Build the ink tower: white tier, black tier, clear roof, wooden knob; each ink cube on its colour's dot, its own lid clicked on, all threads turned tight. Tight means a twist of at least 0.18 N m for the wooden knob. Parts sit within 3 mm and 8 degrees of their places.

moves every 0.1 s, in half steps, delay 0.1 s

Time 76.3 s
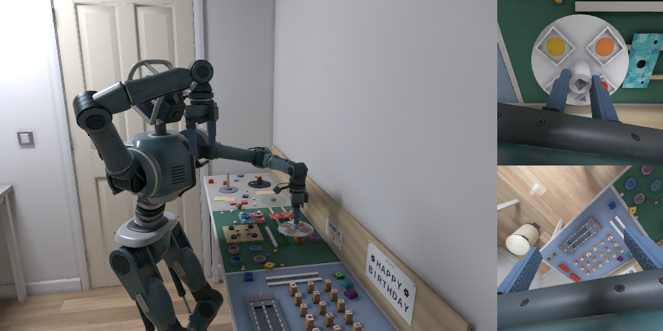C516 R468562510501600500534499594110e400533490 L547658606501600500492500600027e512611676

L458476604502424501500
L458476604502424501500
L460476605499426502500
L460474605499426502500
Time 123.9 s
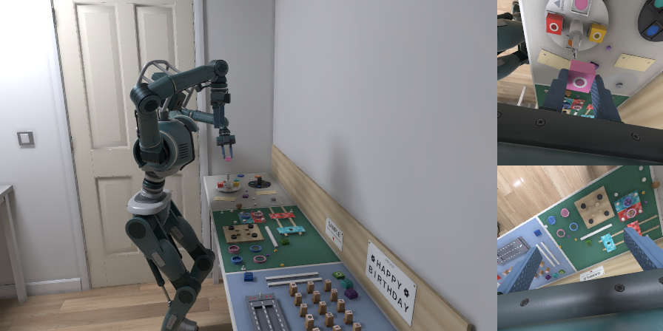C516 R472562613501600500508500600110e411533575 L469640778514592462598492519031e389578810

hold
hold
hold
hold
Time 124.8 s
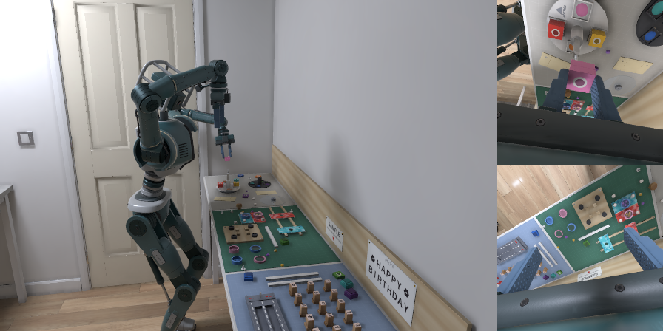C516 R471562615501600501508499600110e411533578 L468640780515592463598492519031e387578812

L499566502512500508500
L500600504521500512500
L500618504525500514500
L498602504522502510500
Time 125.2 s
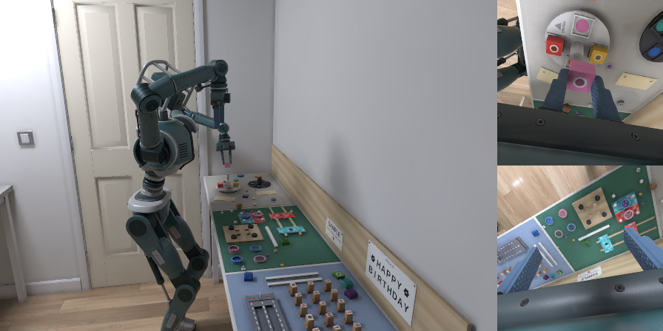C516 R471562615501600501508499600110e411533578 L468654781509595472598496519031e394578814

L498572504515500507500
L499538502507500503500
hold
hold
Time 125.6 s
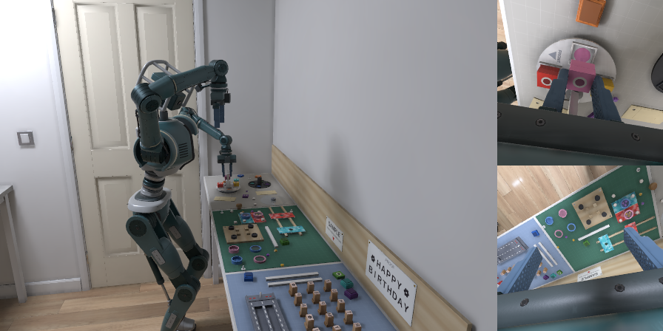C516 R471562615501600501508499600110e411533578 L468671781503598483598500518031e404582817

hold
hold
L497518507
L497536512
L496532509
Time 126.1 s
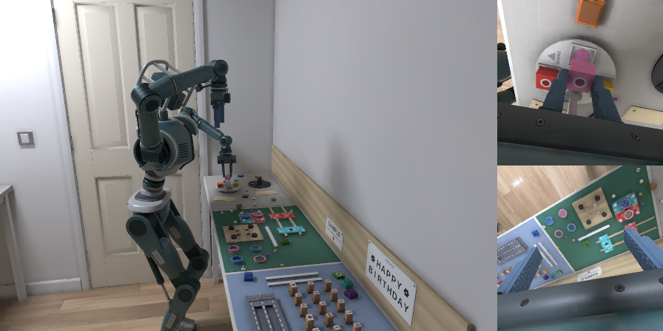C516 R471562615501600501508499600110e411533578 L468673782503598483598500518031e405583817

L498518504
L500512500
L500512500
L500508500
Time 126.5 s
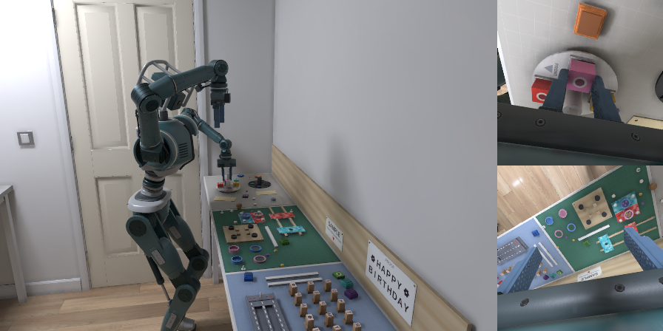C516 R471562615501600501508499600110e411533578 L468677783503598483598500518031e407584817

hold
L500500500
hold
L500500500502500501512
hold
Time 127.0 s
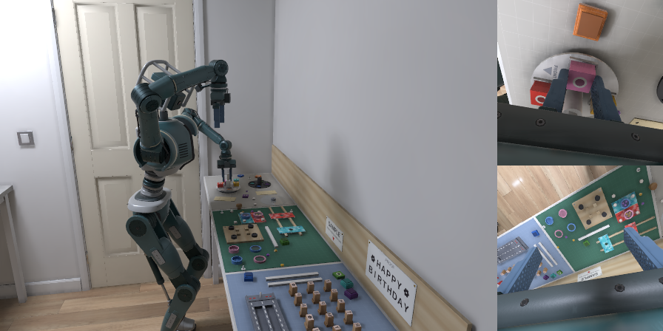C516 R471562615501600501508499600110e411533578 L468678783503599483598500518032e407584817

hold
hold
L500498500
L502482501500502500500
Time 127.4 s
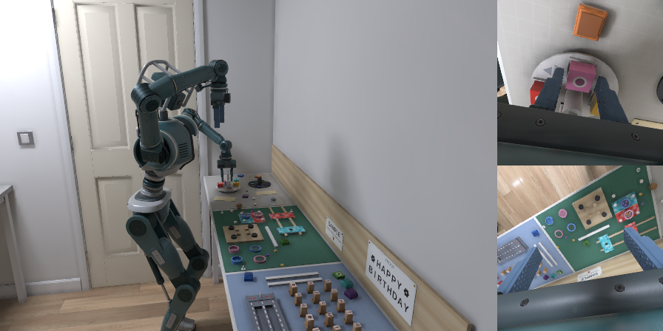C516 R471562615501600501508499600110e411533578 L468678783503599483598500518043e407584817

L507468508500504500500
L527472528503512499500
L549482551504520500500
L568494571508528502500
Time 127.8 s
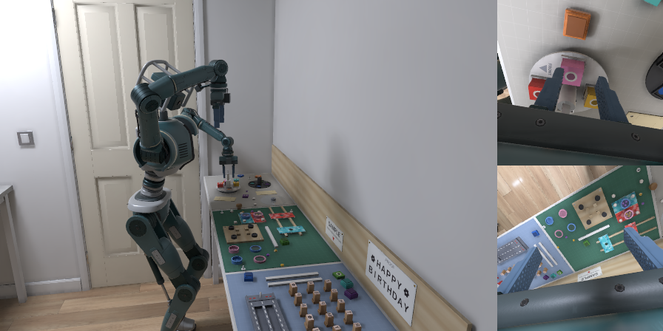C516 R471562615501600501508499600110e411533578 L472673787502599484599500511043e406583817

L580500584508532502500
L585502588509534500500
L585502588510534498500
L585502588510534498500
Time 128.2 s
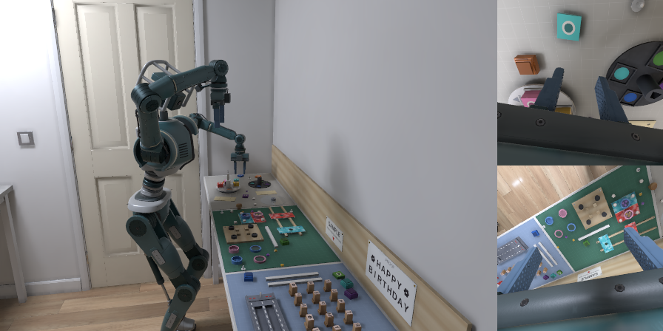C516 R471562615501600501508499600110e411533578 L489672805499599490599500487043e417592817

L586502591512534499500
L587504589511534496500
L580504584511532496500e582532470
L564502567508524497500
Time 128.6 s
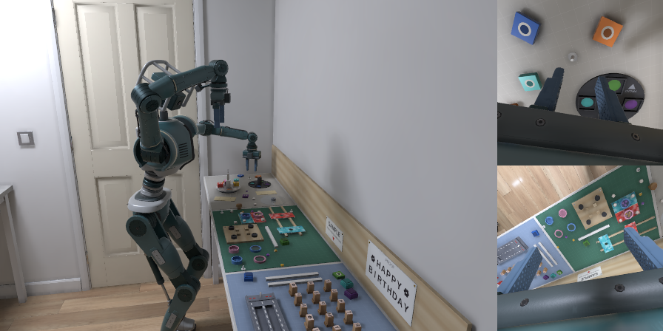C516 R472562615501600501508499600110e411533578 L509673826499600497592500460043e438604812

L546500548506516496500
L523502526505508498500
L508500510
hold
